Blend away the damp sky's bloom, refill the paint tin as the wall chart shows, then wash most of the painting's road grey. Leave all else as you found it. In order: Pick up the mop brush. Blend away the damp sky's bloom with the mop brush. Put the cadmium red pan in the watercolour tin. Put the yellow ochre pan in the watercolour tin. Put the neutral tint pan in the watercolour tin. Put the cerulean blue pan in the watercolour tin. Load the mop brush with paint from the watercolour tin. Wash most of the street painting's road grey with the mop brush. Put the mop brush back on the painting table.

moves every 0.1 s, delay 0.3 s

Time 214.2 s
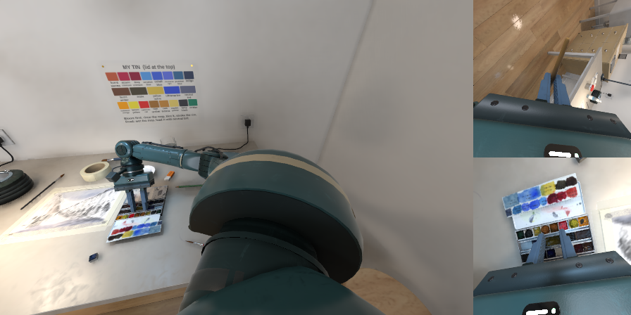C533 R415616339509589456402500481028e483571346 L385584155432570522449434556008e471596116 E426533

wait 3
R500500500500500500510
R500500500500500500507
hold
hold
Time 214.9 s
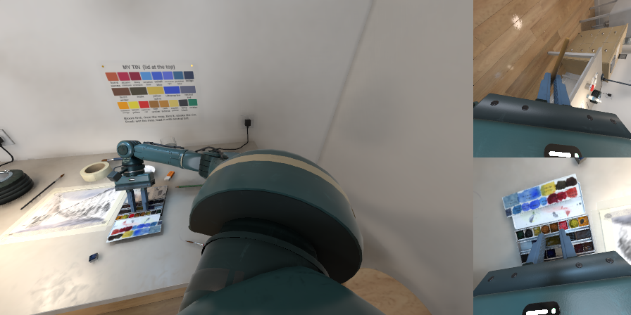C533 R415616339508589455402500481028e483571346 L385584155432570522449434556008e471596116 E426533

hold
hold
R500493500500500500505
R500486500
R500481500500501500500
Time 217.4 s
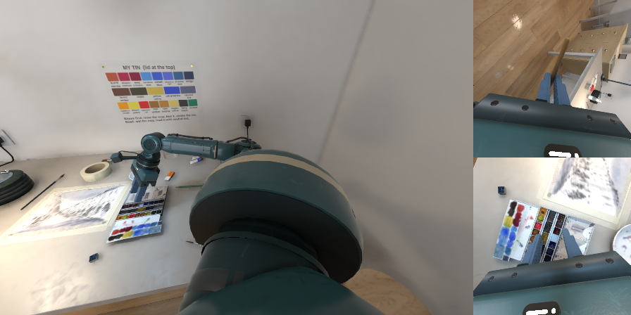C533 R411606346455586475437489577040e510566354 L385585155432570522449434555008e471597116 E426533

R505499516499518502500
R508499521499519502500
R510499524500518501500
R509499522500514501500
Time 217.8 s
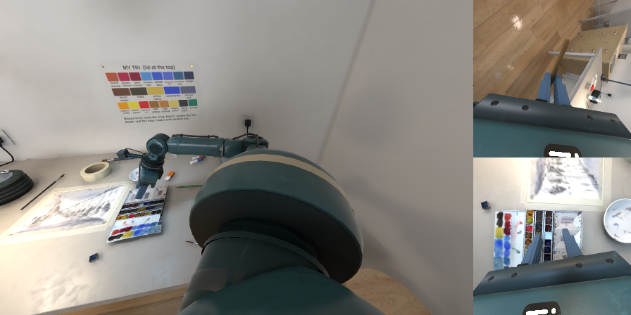C533 R412605351447584489462488592040e515563355 L385585155432570522449434556008e471597116 E426533

R507500518500510501500e508496500
R507500517500508501500e507514496
R508500518500508500500e506528492
R512501524499511500500e506536488
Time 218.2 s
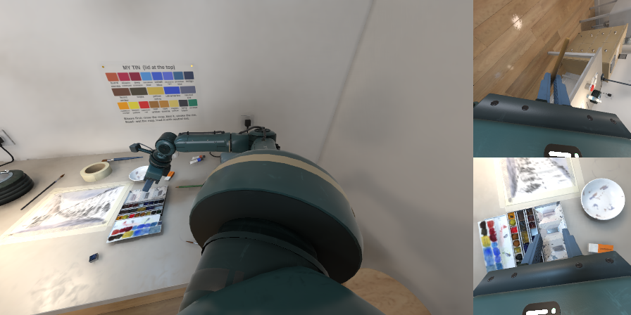C533 R416605360444583502485488598040e521557356 L385585155432570522449434556008e471597116 E426533

R517500534499515501500e505542484
R521501541499518501500e502543481
R522500544500519501500e497537481
R522500544500520501500e492531483
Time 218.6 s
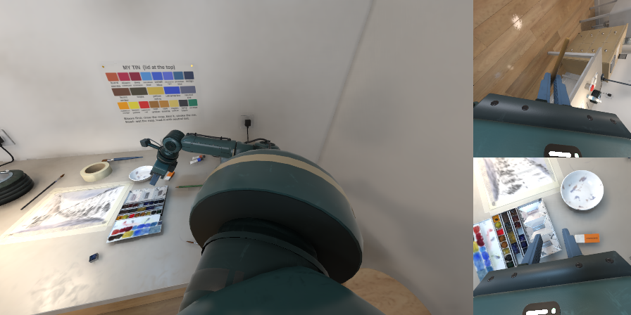C533 R420605370444582509500489599040e524567353 L385584155432570522449434556008e471596116 E426533

R521501542499519501500e488525486
R521500542499519501500e485521488
R521499543500519501500e482516491
R521500543500519501500e480512493
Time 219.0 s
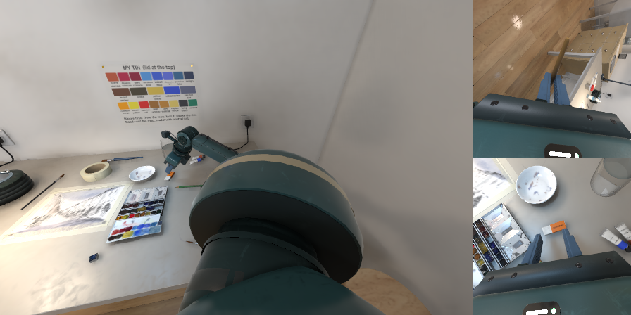C533 R430605388447581524528491595040e524583345 L385585155432570522449434556008e471596116 E426533

R521499543500519501500e478508495
R521499542500519501500e476504497
R520499541500519501500e475500500
R519499540500520501500e472498500
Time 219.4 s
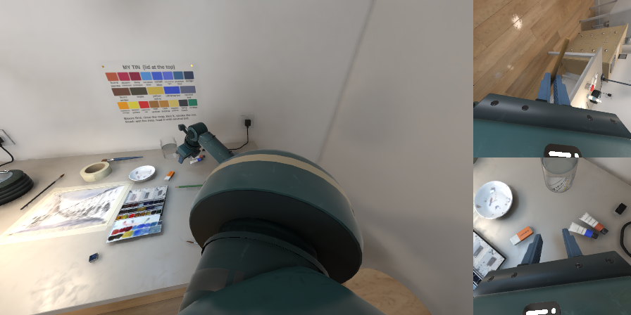C533 R439605407454581537554493584040e517591341 L385584155432570522449434555008e471596116 E426533

R517499536501519502500e468499498
R514499530502519502500e464500494
R510500521503519502500e460502489
R506500515504519503500e456502484
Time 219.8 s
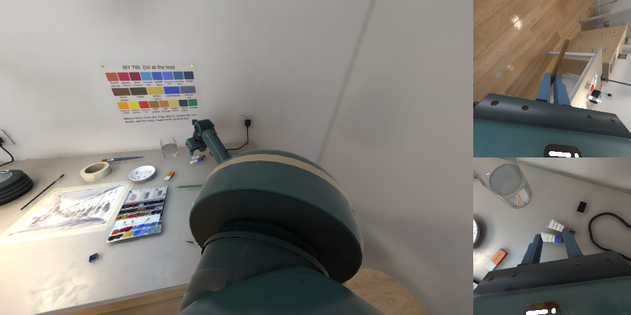C533 R449605424465580548576495565040e506591340 L385584155432570522449434556008e471597116 E426533

R504501511504519504500e453500480
R503501508504518504500e452495479
R502501506505517503500e454490480
R501499505504514502500e461486484
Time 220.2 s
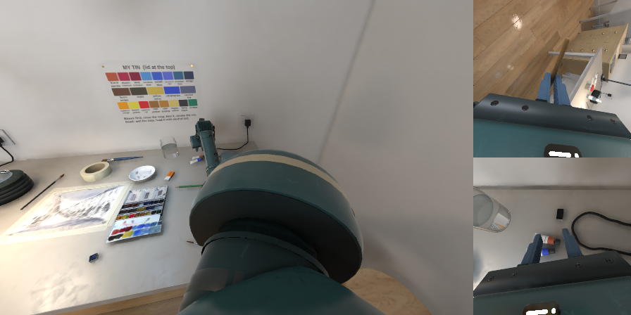C533 R454606433476577559591497541040e490592335 L385584155432570522449434556008e471597116 E426533

R499498503503509501500e472487490
R498498502502505501500
R499498501e493496497
hold
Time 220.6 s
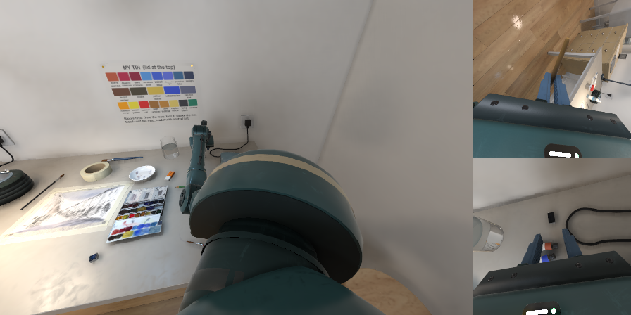C533 R455607435487573567598500520040e472589327 L385584155432570522449434556008e471596116 E426533

hold
hold
hold
hold
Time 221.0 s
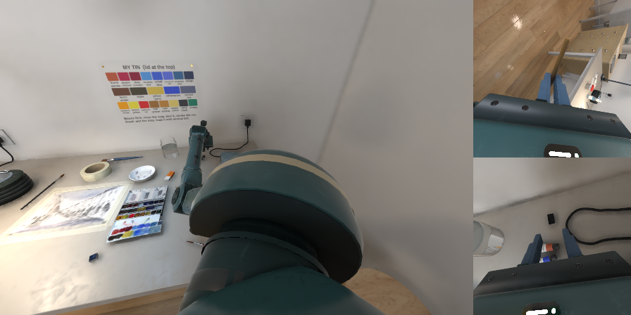C533 R455606435488572568599500517040e467587326 L385584155432570522449434555008e471596116 E426533

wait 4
R499500500
hold
hold
hold
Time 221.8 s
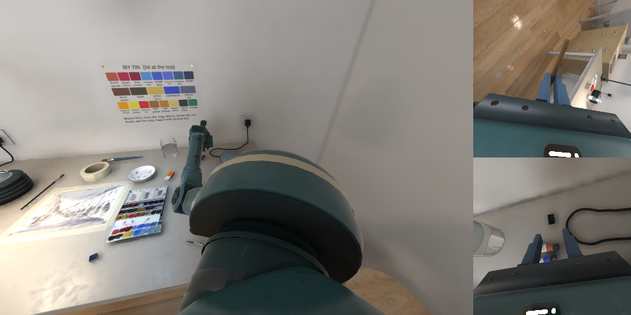C533 R455606435488572568599500517040e467587326 L385584155432570522449434556008e471596116 E426533

R499502505
R498504512e498489508
R497508521500501500500e497479515
R496512528e498471521
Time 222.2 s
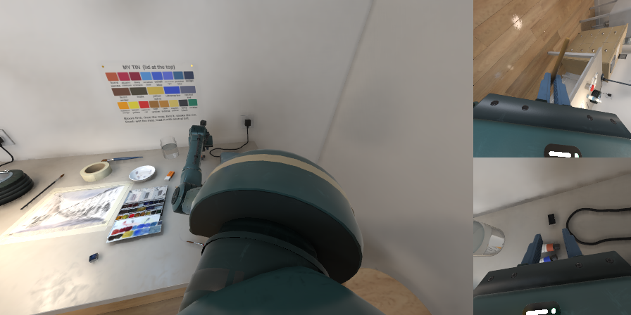C533 R454606436488572568599500517040e467586326 L385584155432570522449434555008e471596116 E426533

R497514528500501500500e500467523
R496514523e501464522
R495512514e503474515
R496510506501500500500e501486507
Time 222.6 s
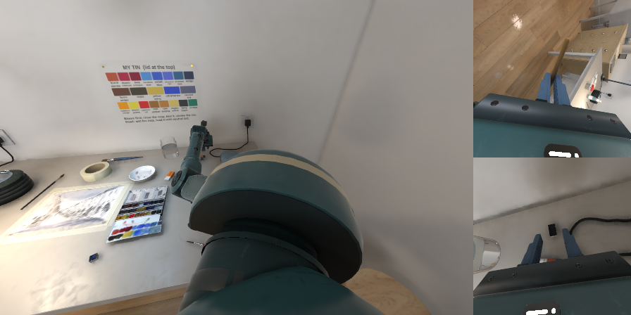C533 R454610446489572568599500516040e467578332 L385584155432570522449434555008e471596116 E426533

R499506501
hold
R500500500
hold
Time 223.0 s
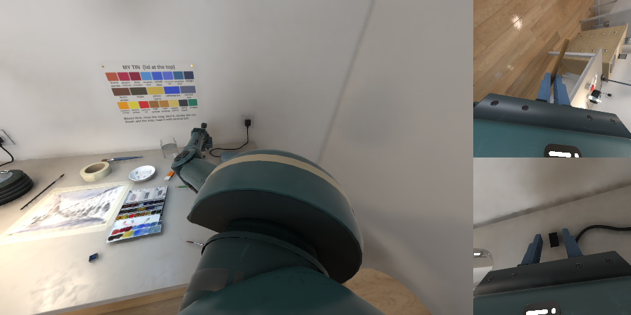C533 R452615451489572569599500516040e468567339 L385584155432570522449434556008e471596116 E426533

hold
hold
hold
R500500500500500500460
hold
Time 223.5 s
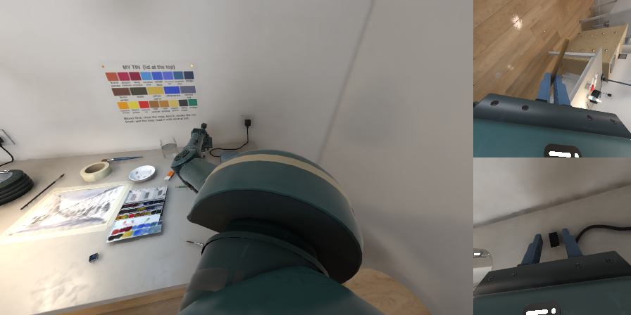C533 R452615451489572569599500516040e468567339 L385584155432570522449434555008e471596116 E426533

hold
hold
hold
hold
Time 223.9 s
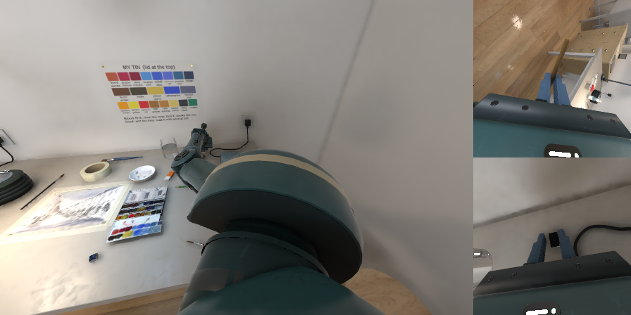C533 R452615451489572569599500516022e468567339 L385584155432570522449434556008e471596116 E426533

R500498500
R500495500
R500489500
R500483500
R500482500
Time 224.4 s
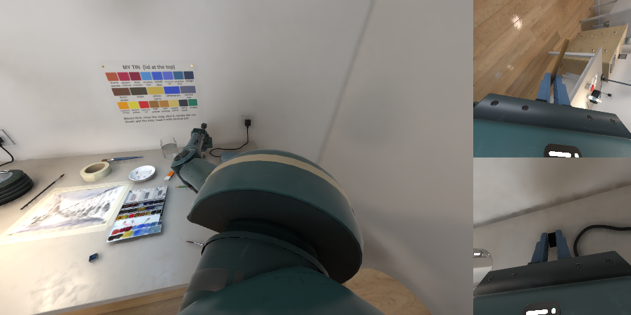C533 R452615451489572569599500516016e468567339 L385584155432570522449434556008e471596116 E426533

R499486500
R500492500
hold
hold
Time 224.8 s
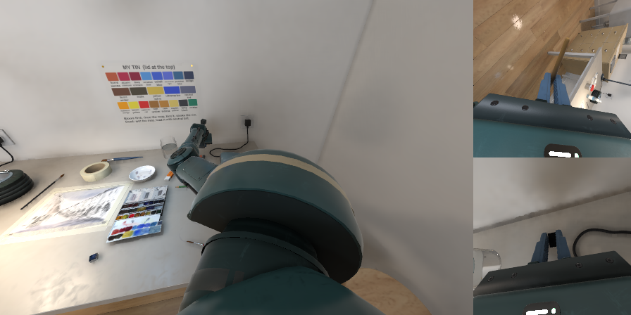C533 R452609451489572569599500516016e465564338 L385584155432570522449434555008e471596116 E426533

R500500500
hold
R500498500 L500498500
R500492500e500491501 L500492500e500492500
R500484500e500482501 L500484500e501483500
R500477500e500477500 L500477500e499478500
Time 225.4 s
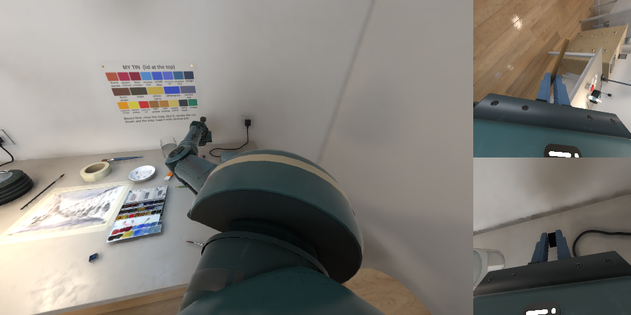C533 R452607451489572569599500516016e465564338 L385584155432570522449434556008e471596116 E426533

R500474500e499476500 L500474500e496476499
R500475500e499477500 L500475500e497477499
R500478500e500479500 L500478500e499478499
R500480500e501480500 L500480500e501480500
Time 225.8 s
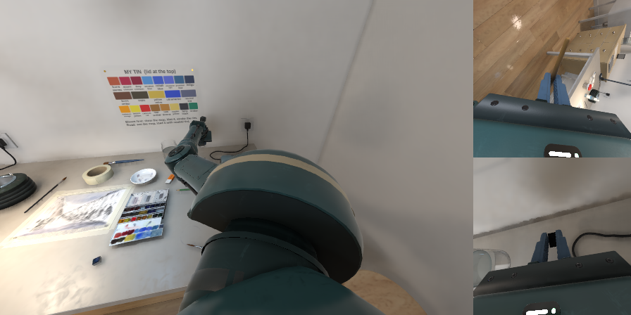C533 R452606451489572569599500516016e464563338 L385584155432570522449434556008e470596116 E426533

R500482500e501480500 L500482500e502480501
R500487500e502482501 L500486500e505483503
R500494500 Le504491502
hold
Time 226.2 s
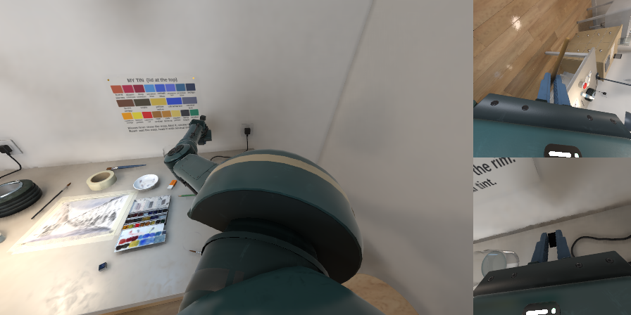C533 R452605451489572569599500516016e464563338 L385583155432570522449434556008e470596116 E426533

hold
hold
hold
R499501495500498500500
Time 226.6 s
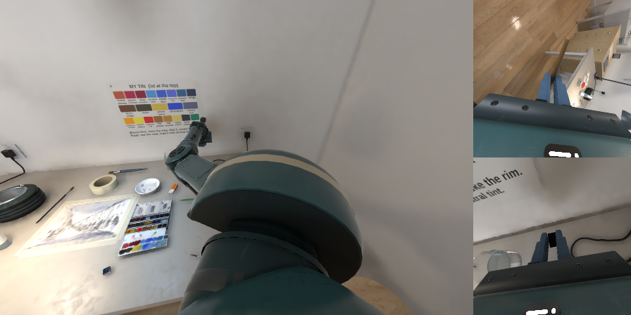C533 R452607451489572569599500516016e465563338 L385585155432571522449434555008e471597116 E426533

R498502488499495500500
R496504477499490499500
R494506467499486499500
R492508461499483499500
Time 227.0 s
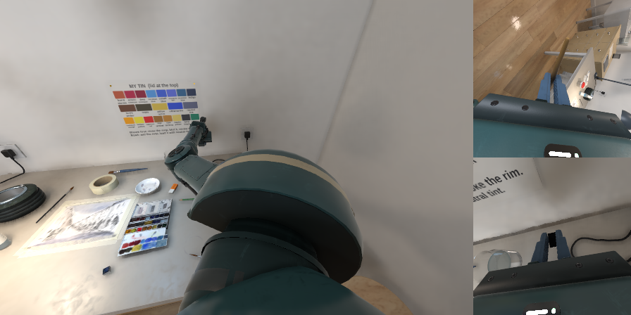C533 R452607450488572569599500517016e464564337 L385584155432570522449434556008e471596116 E426533

R492508457498482499500
R493508456498481499500
R492509455498481499500
R492509456498481499500
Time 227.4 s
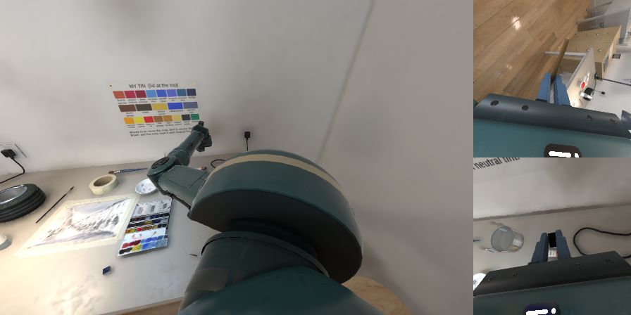C533 R450609437476573564594499535016e455567327 L385584155432571522449434556008e471596116 E426533

R492509455498480499500
R493509455498480499500
R493508455498481500500
R493508455498481500500
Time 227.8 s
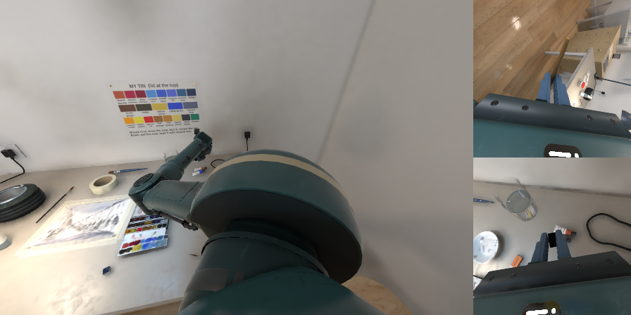C533 R446613418461575554580499560016e449571315 L385584155432571522449434556008e471596116 E426533

R493508456499481500500
R493508457499481501500
R494508458499481501500
R494508458500480501500e503514482
